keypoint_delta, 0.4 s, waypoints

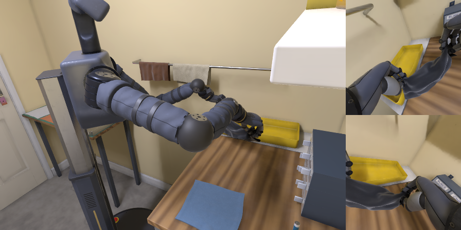R 302 496 786, 12 97 23, 96 -17 22, 0, tips 12 49 120, 22 58 125, 5 61 125, -13 53 122, -28 55 109. L 233 499 948, 17 97 -19, -96 12 -25, 0, tips 13 -52 119, 24 -59 126, 2 -58 126, -13 -51 121, -28 -53 109. Base. Camera 768, -4 44 90, 100 8 0

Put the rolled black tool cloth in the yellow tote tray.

R601493612512497510509493516t508527484i497480491m501487494r500501500l500500500 L528489559532497518526495531t507476485i496523489m502513493r500500500l500500500 B500500500
